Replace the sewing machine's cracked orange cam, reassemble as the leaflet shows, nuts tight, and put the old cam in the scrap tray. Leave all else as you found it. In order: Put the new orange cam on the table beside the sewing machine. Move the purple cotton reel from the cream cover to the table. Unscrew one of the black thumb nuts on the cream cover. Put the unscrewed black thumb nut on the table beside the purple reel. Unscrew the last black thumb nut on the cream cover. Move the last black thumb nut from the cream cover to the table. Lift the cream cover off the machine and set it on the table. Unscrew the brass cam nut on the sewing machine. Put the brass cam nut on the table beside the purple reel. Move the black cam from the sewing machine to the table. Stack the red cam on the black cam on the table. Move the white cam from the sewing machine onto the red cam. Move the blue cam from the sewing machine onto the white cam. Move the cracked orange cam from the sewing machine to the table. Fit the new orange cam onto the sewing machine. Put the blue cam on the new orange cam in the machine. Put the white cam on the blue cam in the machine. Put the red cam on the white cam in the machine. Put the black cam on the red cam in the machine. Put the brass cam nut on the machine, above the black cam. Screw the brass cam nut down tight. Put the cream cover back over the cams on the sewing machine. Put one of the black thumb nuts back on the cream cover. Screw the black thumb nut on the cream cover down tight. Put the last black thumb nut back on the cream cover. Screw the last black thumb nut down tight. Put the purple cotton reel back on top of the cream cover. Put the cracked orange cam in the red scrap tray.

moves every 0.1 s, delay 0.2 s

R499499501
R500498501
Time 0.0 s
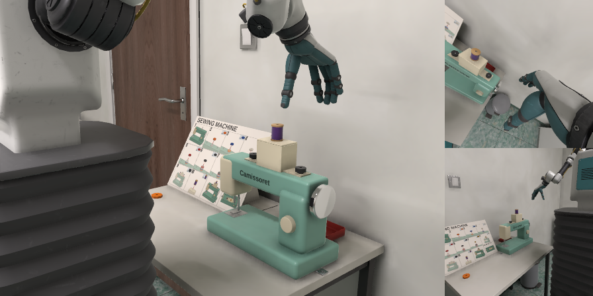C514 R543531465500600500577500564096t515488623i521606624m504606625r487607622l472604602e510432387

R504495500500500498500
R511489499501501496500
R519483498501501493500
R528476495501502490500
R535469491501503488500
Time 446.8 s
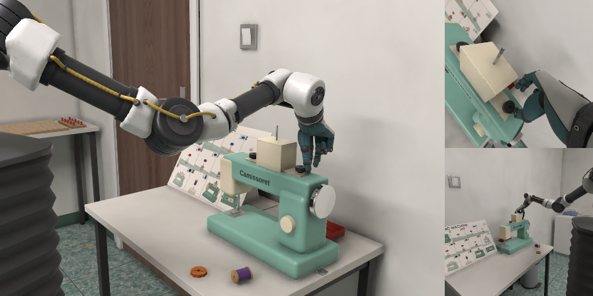C514 R554578506500600500547500588049t506516624i523579626m506580625r490540566l478539560e475542446

Rt508497500
Rt507501500
R498498500t506503500
R494497501t505506501
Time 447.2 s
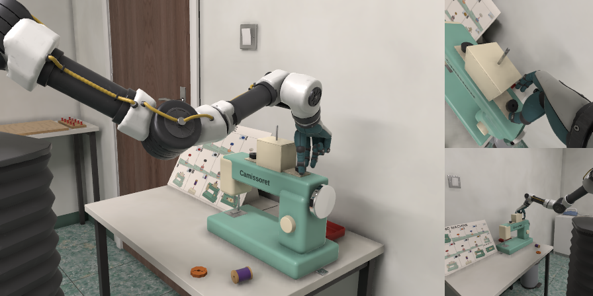C514 R553578506500600500547500588058t514507624i523579626m506580625r490540566l478539560e475543445

R490497504t504507501
R490498508t503508500
R493498511t503509500
R498498512t502510500
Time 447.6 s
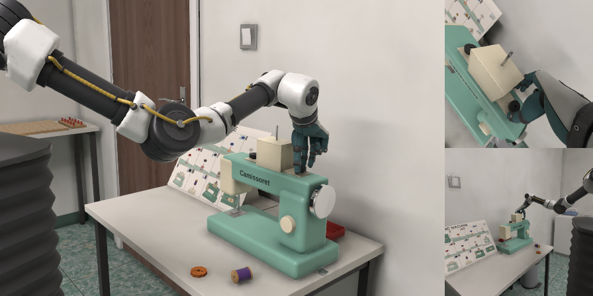C514 R551578508500600500547501588057t516508625i523579626m506580625r490540566l478539560e474544445

R503498512t500511499
R508498509t498512499
R510498505t496510499
R511498499t494507499
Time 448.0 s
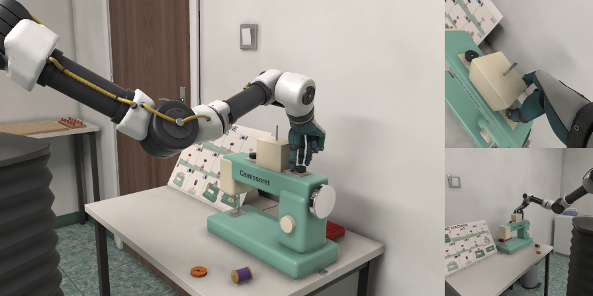C514 R551578513499600500547500588050t521515624i523579626m506580625r490540566l478539560e474542451

R511498494t492502500
R508498489t493498500
R504498486t493494501
R499499485t495491501
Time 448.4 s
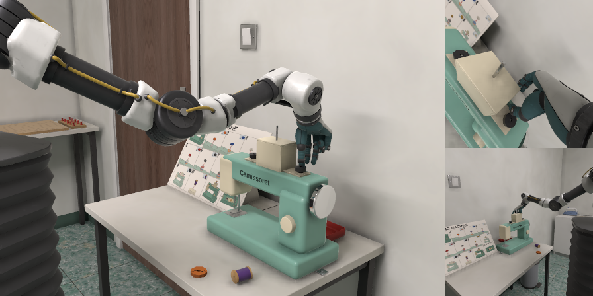C514 R556578512499600500548500588040t516525623i523579626m506580625r490540566l478539560e475538454

R494499486t497488501
R490499489t500486501
R486499493t504486501
R485499499t505488501
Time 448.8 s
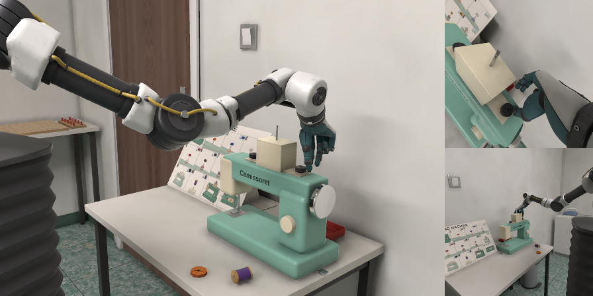C514 R555577507500600500547500588045t509520623i523579626m506580625r490540566l478539560e476541448

R485499504t508493501
R489498509t508498501
R494498511t506502500
R499498511t504505500
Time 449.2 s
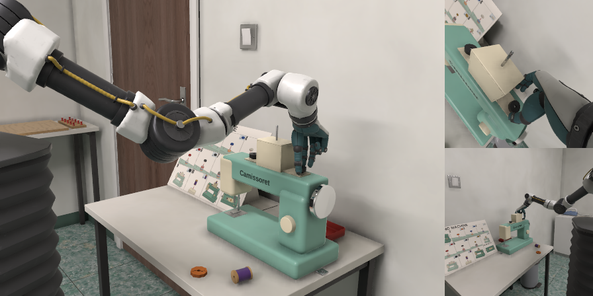C514 R550578508500600500547500588059t514506625i523579626m506580625r490540566l478539560e474544445

R503499510t501507500
R507498508t499509500
R509498504t497510500
R511497499t494511500
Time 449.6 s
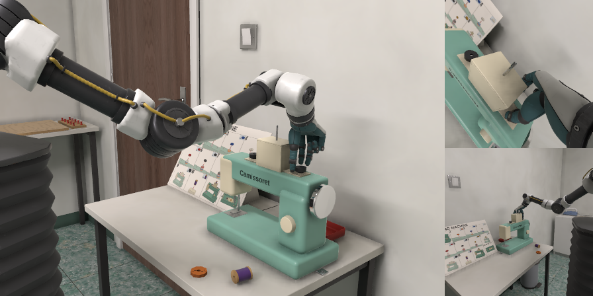C514 R552578513499600500548501588056t522509625i523579626m506580625r490540566l478539560e474542451

R511497494t491509499
R510497490t488509499
R507498485t486503499
R501499483t489497500
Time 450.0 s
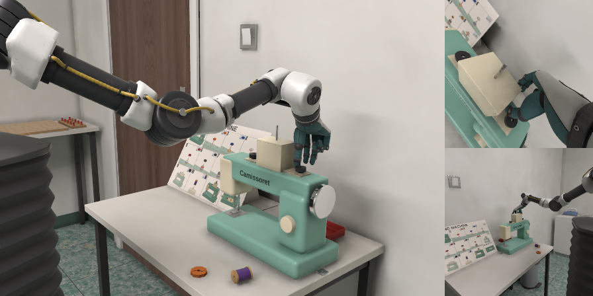C514 R555578513499600500548500588042t521522623i523579626m506580625r490540566l478539560e475538454

R495500484t492492501
R489499489t496489501
R486499494t500487502
R485498500t503490501
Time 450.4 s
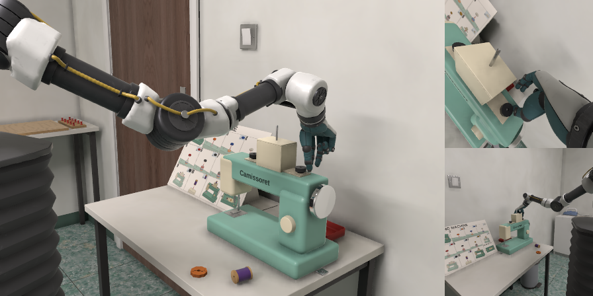C514 R555578507500600500548500588044t508521623i523579626m506580625r490540566l478539560e476541448

R486498503t507492501
R490498503t510496501
Rt511501501
Rt509504500
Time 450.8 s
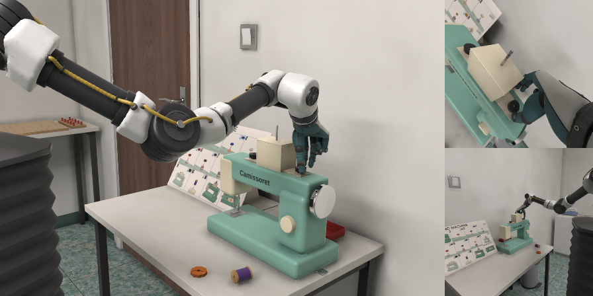C514 R551578507500600500547500588057t509508624i523579626m506580625r490540566l478539560e474544444

R499498500t506505500
Rt504507500
Rt501507500
R498498502t499508500
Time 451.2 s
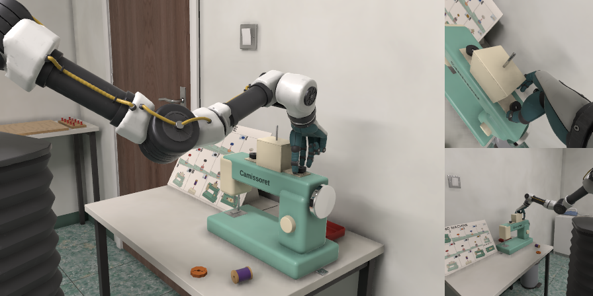C514 R551578507500600500547500588055t519509625i523579626m506580625r490540566l478539560e474544444

R496498507t498508500
R496498511t498509500
R500498513t498510499
R506498512t497511499
R510497509t496511499
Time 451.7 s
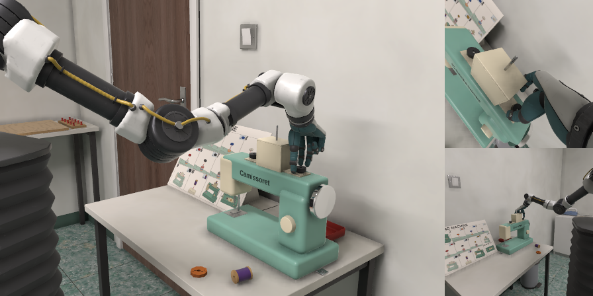C514 R550578510499600500547501588055t518510625i523579626m506580625r490540566l478539560e473544448

R512498502t494507499
R513498496t493504499
R509498491t495499500
R505497488t496496501
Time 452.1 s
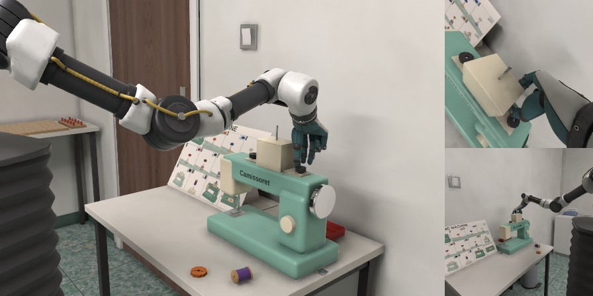C514 R554578513499600500548500588042t516522624i523579626m506580625r490540566l478539560e475538454

R500498487t498494501
R495499487t499492501
R491499489t501491501
R487499491t503489501
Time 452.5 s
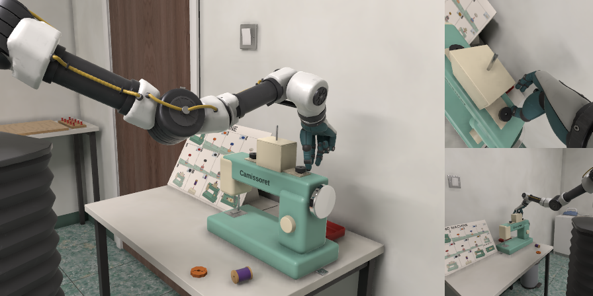C514 R557578509500600500547500588042t511523624i523579626m506580625r490540566l478539560e476539451

R484498496t505490501
R483498502t507493500
R485498507t507497500
R489498512t506501500
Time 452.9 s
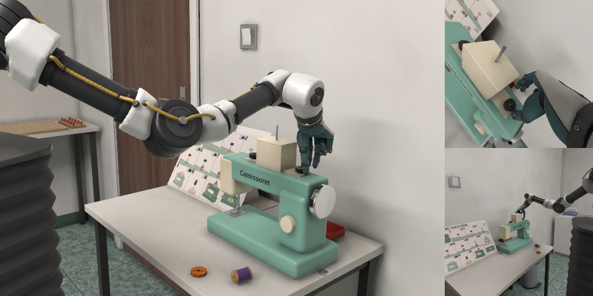C514 R553578506500600500547500588054t511511624i523579626m506580625r490540566l478539560e475544444

R495498514t504503500
R501498514t502504500
R506498511t500504500
R510498507t498505500
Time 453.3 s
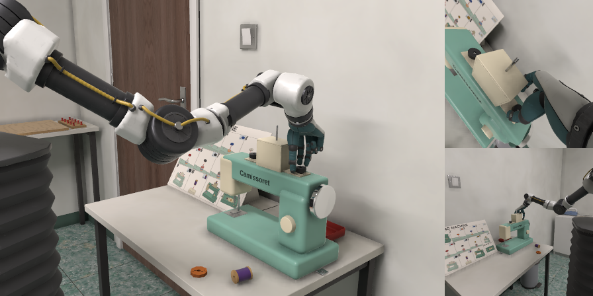C514 R549578511500600500547500588055t518509624i523579626m506580625r490540566l478539560e473544448

R512498502t496505500
R513498496t494504500
R512498490t492502500
R508498485t491499500
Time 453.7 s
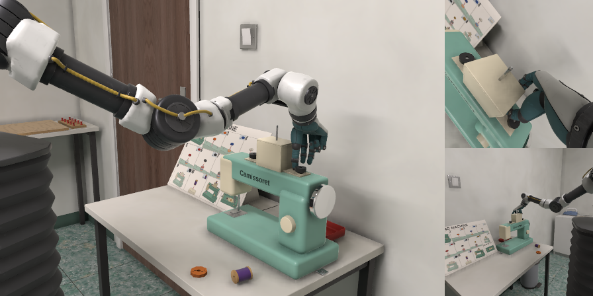C514 R554578514499600500548500588049t522516624i523579626m506580625r490540566l478539560e475538455

R503499482t491496500
R497499482t493492500
R490499485t496490501
R486498491t500492500
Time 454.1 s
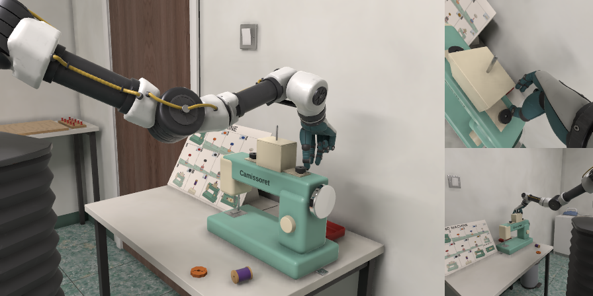C514 R557578509500600500548500588044t512520624i523579626m506580625r490540566l478539560e476538451

R484498497t502495500
R484498502t504499500
R486498507t505501500
R490498511t505503501
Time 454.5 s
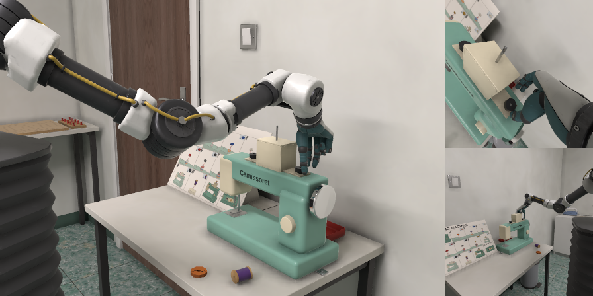C514 R552578506500600500547500588054t510510624i523579626m506580625r490540566l478539560e475544444

R495498514t504505500
R501498515t503507500
R507498512t501508500
R511497509t499509500
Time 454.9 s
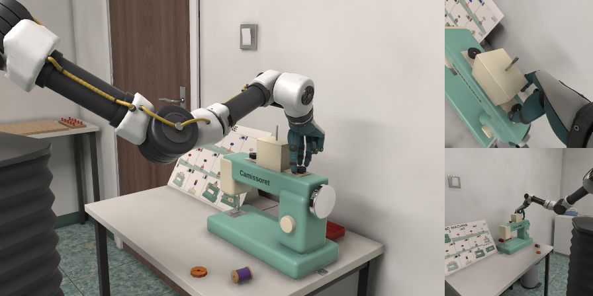C514 R549578510499600500547501588057t516508625i523579626m506580625r490540566l478539560e473544448

R513498503t497507500
R514498496t495505500
R511498490t495501500
R507498486t494498500
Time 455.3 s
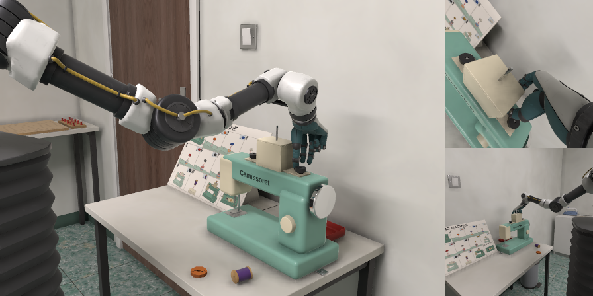C514 R554578514499600500548501588046t519518625i523579626m506580625r490540566l478539560e475538455

R501498484t495495500
R496498484t497493500
R490499487t499492500
R486499491t501492500
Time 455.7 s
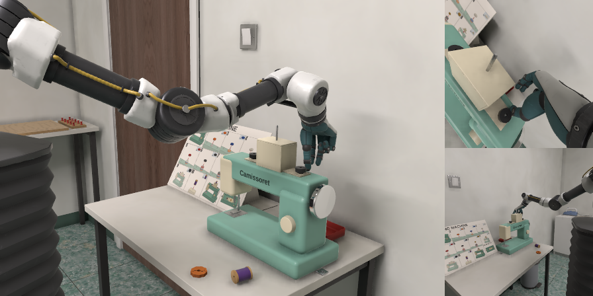C514 R557578509500600500547500588043t512522624i523579626m506580625r490540566l478539560e476538451

R484498494t503493500
R486498493t505496500
R488498492t505498500
R490499491t502501500
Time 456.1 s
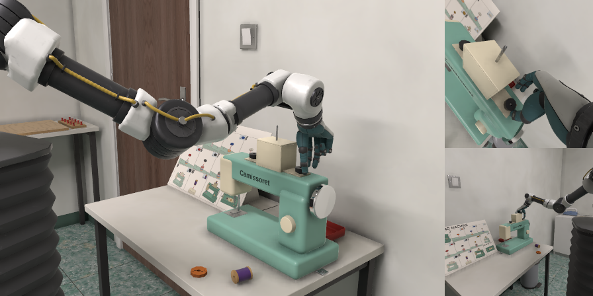C514 R552578505500600500547500588053t513511624i523579626m506580625r490540566l478539560e475544442

R492498493t501503501
R495498496
Rt500502500
hold
